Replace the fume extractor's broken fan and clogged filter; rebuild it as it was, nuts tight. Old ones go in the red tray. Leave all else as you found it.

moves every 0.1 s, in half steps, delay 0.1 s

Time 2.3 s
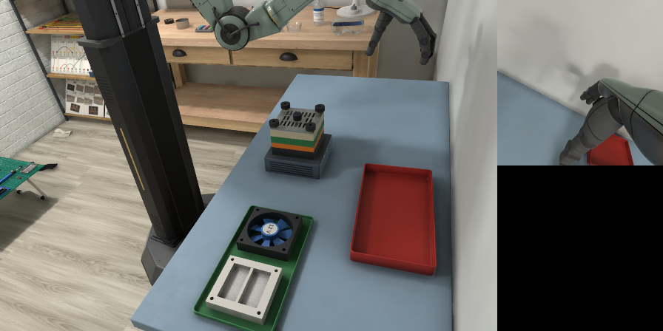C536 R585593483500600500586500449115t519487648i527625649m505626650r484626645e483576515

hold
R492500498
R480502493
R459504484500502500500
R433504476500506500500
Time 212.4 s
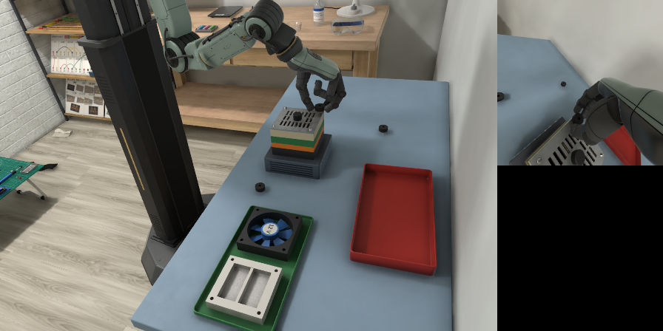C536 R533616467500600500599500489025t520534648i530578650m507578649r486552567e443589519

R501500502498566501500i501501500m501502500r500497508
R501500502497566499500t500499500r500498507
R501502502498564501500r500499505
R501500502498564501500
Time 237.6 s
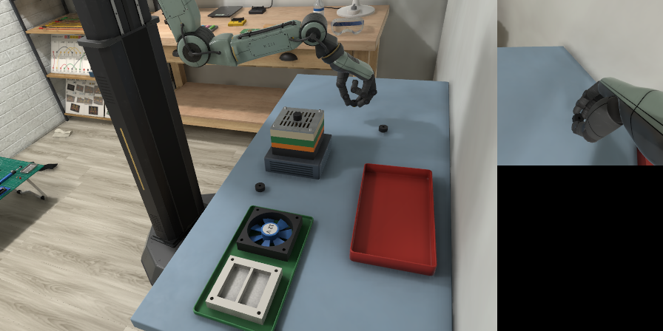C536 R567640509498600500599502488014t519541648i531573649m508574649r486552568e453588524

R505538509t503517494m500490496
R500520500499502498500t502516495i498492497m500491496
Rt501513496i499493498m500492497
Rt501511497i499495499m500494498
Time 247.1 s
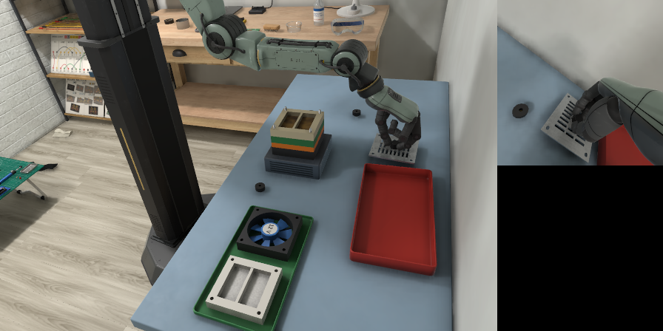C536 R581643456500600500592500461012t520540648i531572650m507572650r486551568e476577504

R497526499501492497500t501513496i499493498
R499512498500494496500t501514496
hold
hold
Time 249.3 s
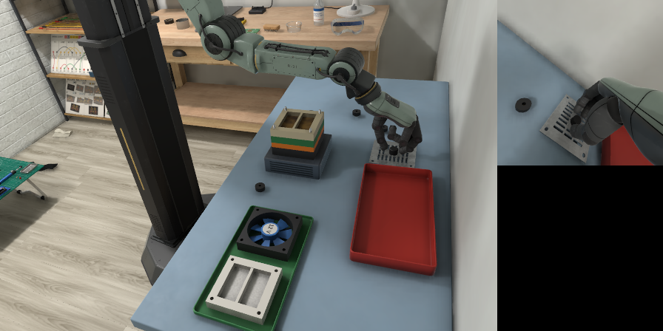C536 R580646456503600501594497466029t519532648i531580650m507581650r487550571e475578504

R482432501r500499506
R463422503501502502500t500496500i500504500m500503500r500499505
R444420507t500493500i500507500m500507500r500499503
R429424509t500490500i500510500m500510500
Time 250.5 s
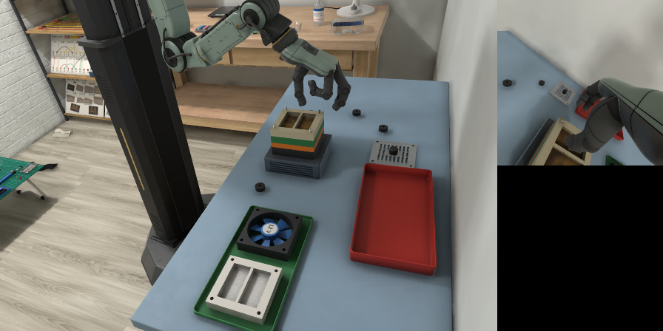C536 R529610461502600500592498462068t519513648i531600650m508599650r487548579e443589520

R415502509502502503500
R443502505
R469502502
R487502501
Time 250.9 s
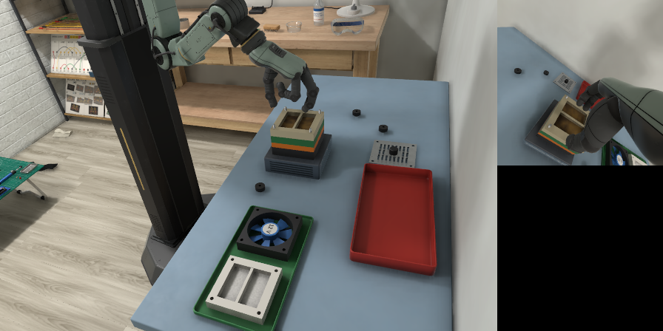C536 R513610463501600500592499461068t519513648i531600650m508599650r487548579e432590529

hold
hold
R500500500
hold
Re504510495
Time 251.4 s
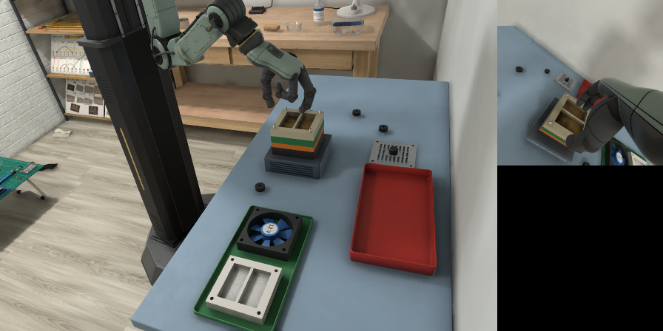C536 R512611463500600501592500461068t519513648i531600650m508599650r487548579e432590530

R500498500e507520492
Re509526488
Re511530487
Re513534483
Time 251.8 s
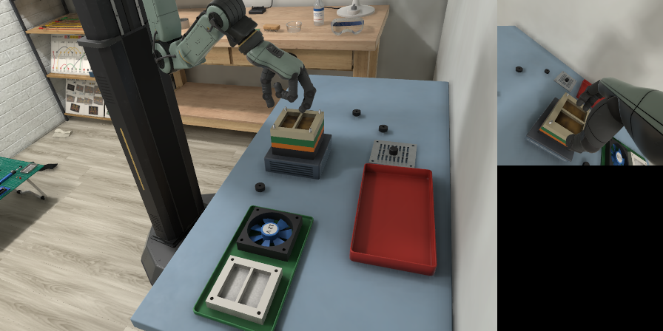C536 R512610463500600500592500461068t519513648i531600650m508599650r487548579e433594528

Re517536481
Re518538478
Re519538477
R500500500e519536477
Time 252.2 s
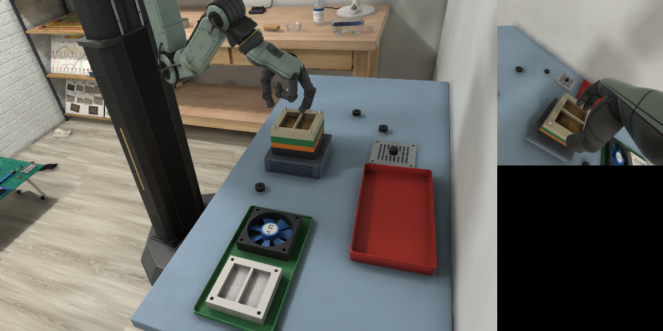C536 R512610463500600500592500461068t519513648i531600650m508599650r487548579e436602525

Re518532478
Re517526481
Re513520486
R500502500
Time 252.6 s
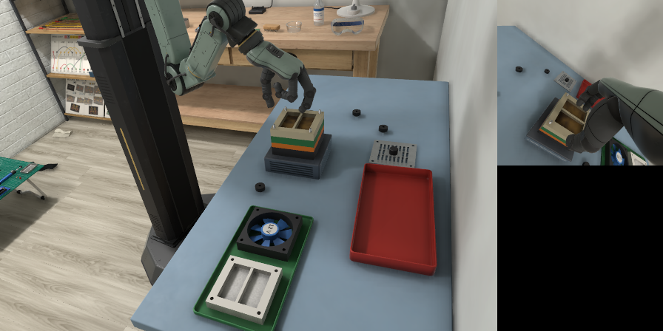C536 R512610463500600500592500461068t519513648i531600650m508600650r487548579e440609520

Re506508494
hold
hold
hold
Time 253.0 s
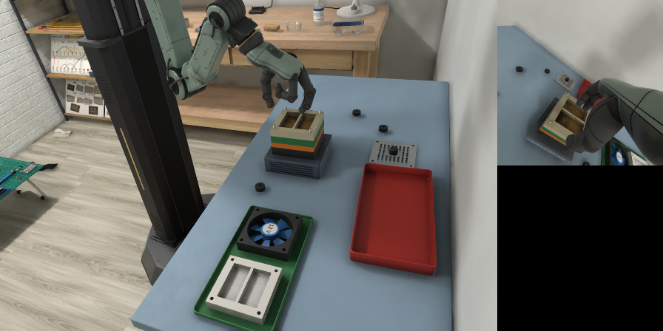C536 R512611463500600501592500461068t519513648i531600650m508599650r487548579e441611519

hold
R500516500
R500532500498500501500
R500544500
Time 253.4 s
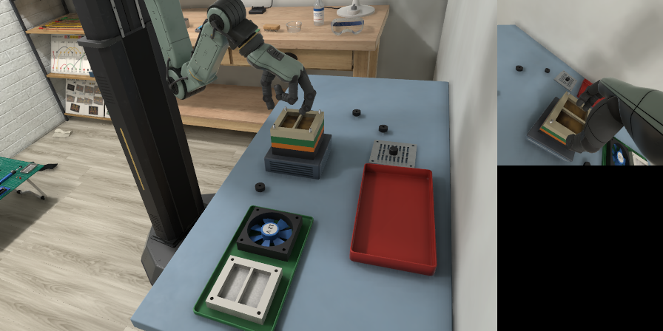C536 R512613463500600501592500461068t519513648i531600650m508600650r487548579e440611520

R500548500
R500536500500500500500
R500518500t500503500i500498500m500498500
R500506500t500507500i500495500m500495500
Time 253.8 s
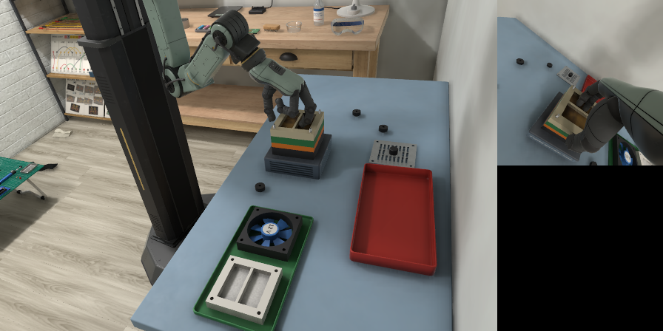C536 R512621463500600500592500461067t519513648i531600650m508599649r487548579e436611524

Ri500495500
Ri500495500m500495500
Rt500499500i500495500m500495500
Ri500495500
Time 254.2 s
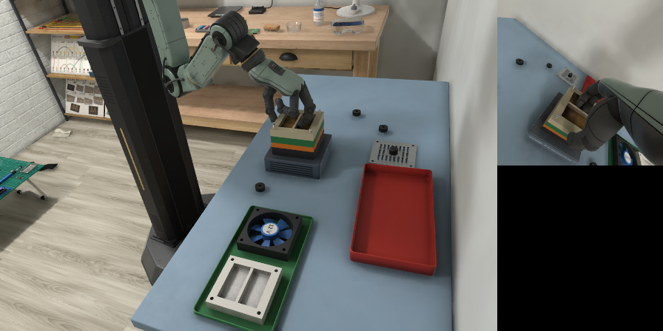C536 R512621463501600500592499461059t519517648i531597650m508594650r487548579e436612525

Ri500495500
Rt500501500i499500500m500500501
Rt501518498i499492499m500493498r500500499
Rt503535493i498484498m499485496r500500496
Rt504544488i498479496m499479493
R500494500t503537490i499484497m499481494r500500496
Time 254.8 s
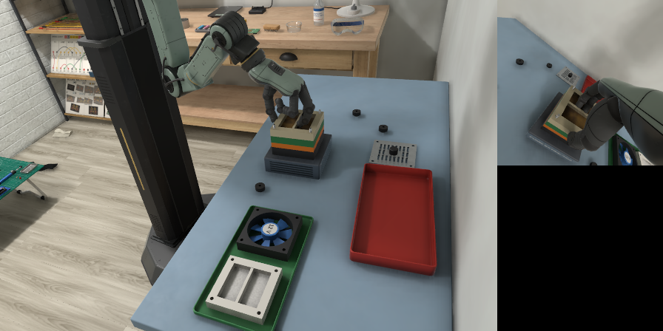C536 R512621463501600500592499461053t519519648i530592650m508592649r487548578e436612525

R500478500t503534492m500481495r500500497
R502456499t502528494i499487498m500484496r500500497
R501446497t501522496i499490499m500487497r500501497
R504456491t501516498i500493499m499490498r500501497
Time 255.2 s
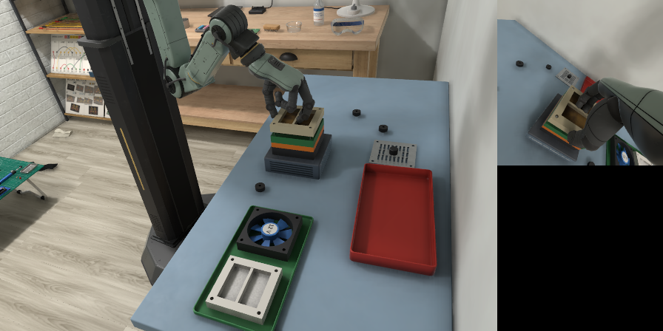C536 R512616463500600500592500461053t519520648i531592650m509592650r487548573e438611522

R510474481t501512499i500495500m499492499r500501497
R520490463t500510499i500496500m500493499r500501497
R529498446500498500500t500510499
R536498431r500502498
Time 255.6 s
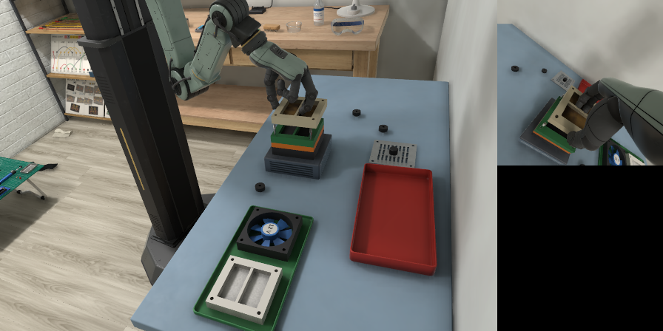C536 R515610459500600500592500461054t519519649i531592650m508592650r487550569e444610515

R541498423t500512498m499492498
R542500421500498500500t500513498i500495499m499491498
R542500421t500514498
R542498421t501515498i500494499m500490497
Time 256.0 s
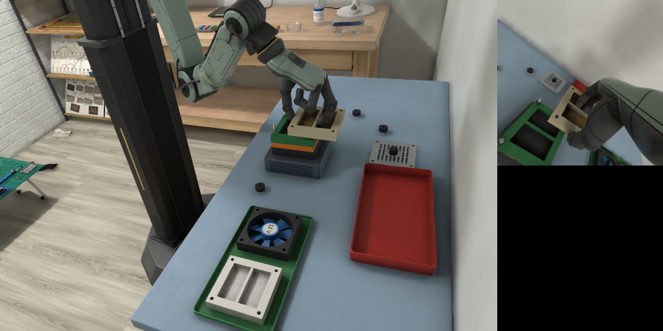C536 R523610443499600501593501462054t519519648i531592650m508592650r487552567e453606502

R542498421t501516498
R542500421497498499500t501517498
R542504421
R542518421t500517498
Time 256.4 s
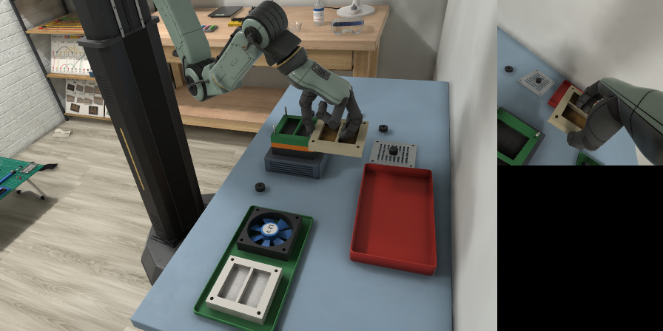C536 R533610425499600501593502463054t519519649i531592650m508592650r487552567e461599489

R542532421498500497500
R541548423498498497500
R539558427t500515498
R534560434
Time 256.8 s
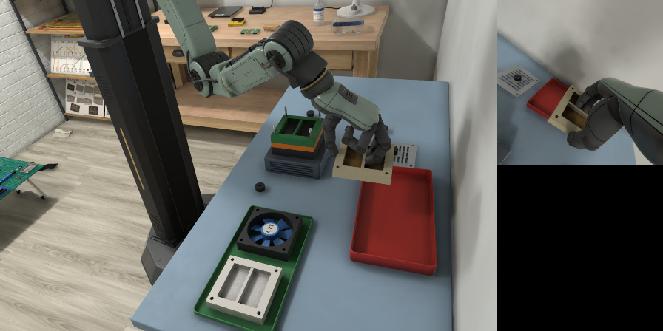C536 R542617408499600502594502465054t519519649i531592650m508592650r487552567e467591478

R531558441496500498500
R530554444
R527548450m499491498
R524544454497498499500
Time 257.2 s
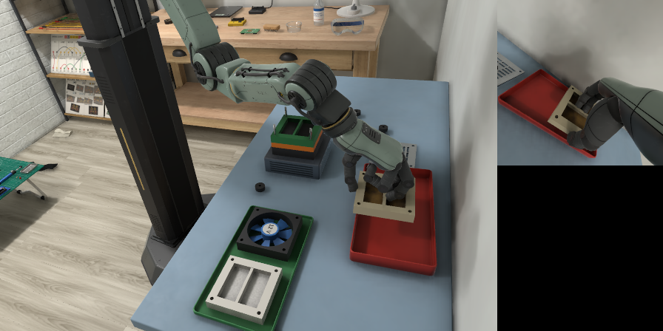C536 R549630394499600502594502465054t519519649i531592650m508592650r487552567e472583470

R519536464
R512522477m500491498
R506512490
hold
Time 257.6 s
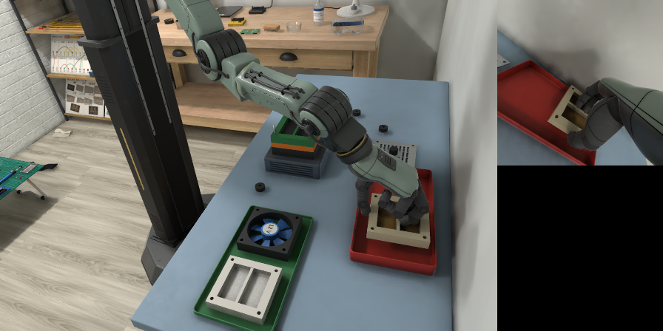C536 R554637386499600501594502466054t519519649i531592650m508592650r487552567e477574462

hold
hold
hold
R500500500499500498500
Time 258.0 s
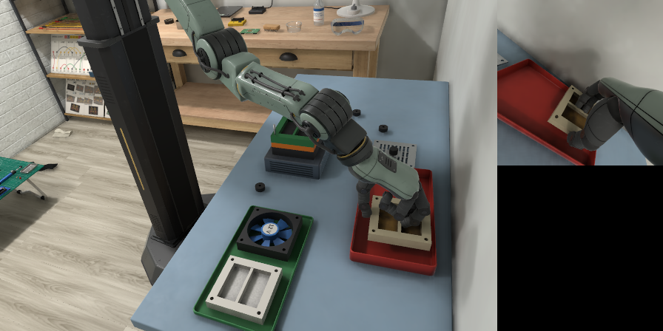C536 R554638385499600500594501466054t519519649i531592650m508592650r487552567e477574462

hold
hold
hold
hold
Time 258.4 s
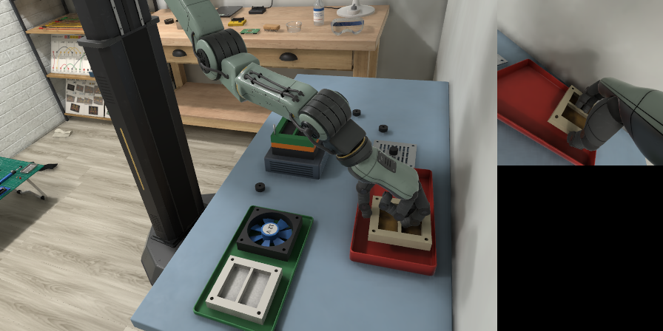C536 R554638385500600500594500466054t519519649i531592650m508592650r487552567e476574463

R501498497
R501498495497502499500
R501500495
R500506496497502499500
R498520497
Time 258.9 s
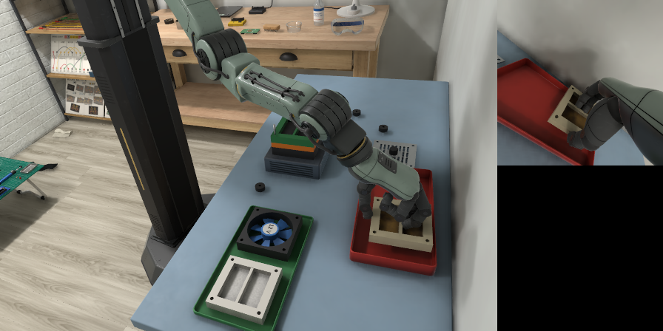C536 R554638384500600499594500465054t519519649i531592650m508592650r487552567e476574462

R498536501
R500538500
R500532500
R500518500
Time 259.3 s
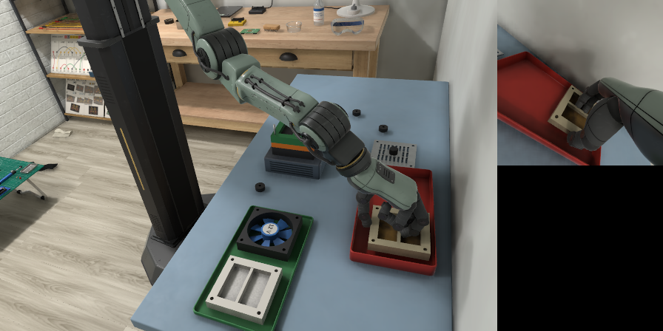C536 R554644384500600498594499465054t519519649i531592650m508592650r487552567e477573462

R500508500
hold
hold
Rt500511499i499496500m500493499
